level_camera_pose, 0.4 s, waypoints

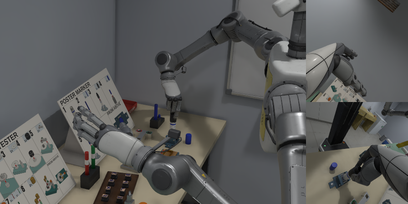R 125 932 1979, -2 100 -1, 27 0 -96, 11, tips 16 32 134, 16 70 135, 7 48 68, -11 47 60. L -102 557 1141, -37 -3 93, 85 38 36, 104, tips 9 10 133, 25 -112 135, 7 -113 135, -11 -113 131. Base. Camera 1069, 2 41 91, 100 -4 0
R531733745498600499527500404011t500500500i500500500m500500500r500500500 L474639535463497593585538536104t500500500i500500500m500500500r500500500 B500500500

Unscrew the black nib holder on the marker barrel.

R531733745500600500593500463000t502524492i504476491
